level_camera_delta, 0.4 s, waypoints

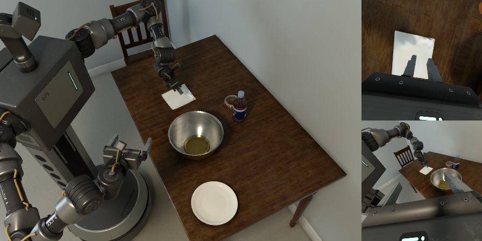R -237 832 601, 17 30 94, 98 2 -19, 110. L -109 1185 1175, 32 93 16, 44 0 -90, 29. Camera 2016, -7 77 63, 100 9 0

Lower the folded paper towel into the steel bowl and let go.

R500500500 L504566503500493500500
